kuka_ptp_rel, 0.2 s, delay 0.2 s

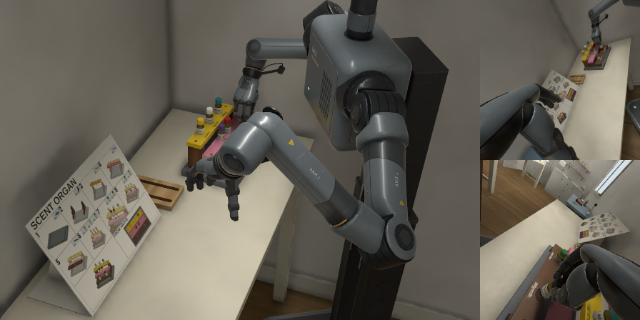R joints -50 35 31 118 88 -76 -81, 201 -459 147, 0 0 -100, 57 82 0, 13, tips 17 31 123, 25 61 124, 6 59 125, -14 42 56. L joints 7 59 22 127 101 -99 -28, 431 302 453, 1 0 -100, -36 93 -1, 96, tips 17 13 122, 29 -106 123, 6 -107 125, -18 -107 121. Torso joints 857. Base. Camera 619 1310 1308, -18 -79 -59, -98 19 4

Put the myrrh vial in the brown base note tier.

R: PTP_REL {A1 0.18, A2 0.02, A3 -0.17, A4 -0.32, A5 -0.06, A6 0.06, A7 -0.15}
R: GRIP(0.0)
R: SET_thumb({thumb_x -1.7, thumb_y -4.8, thumb_z 1.2})
R: SET_index({index_x 1.0, index_y 1.6, index_z 0.2})
R: SET_middle({middle_x 0.0, middle_y 2.5, middle_z 0.8})
R: SET_ring({ring_x -0.1, ring_y 1.0, ring_z 0.0})
L: PTP_REL {A1 0.12, A2 0.04, A3 -0.16, A4 -0.03, A5 -0.04, A6 0.04, A7 0.06}
